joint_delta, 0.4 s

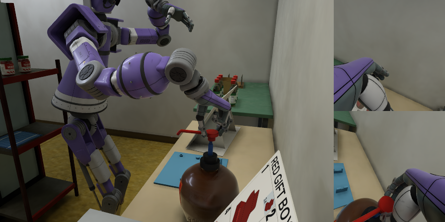R joints 54 53 -7 61 72 -80 -43, 517 -491 299, -1 4 -100, 91 42 0, 31, tips 15 24 124, 25 71 125, 7 70 125, -10 43 56. L joints 96 42 -39 134 71 -93 117, 397 31 607, 15 -77 -63, -96 -27 11, 96, tips 15 12 123, 21 -106 124, 4 -106 125, -13 -107 122. Torso joints 509. Base. Camera 457 -1159 572, -10 95 -30, 100 10 -1

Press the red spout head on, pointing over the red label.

R503500499497499496498485t503538484i497479494m499485494r500499501 L502500501500501499500500 B500500500
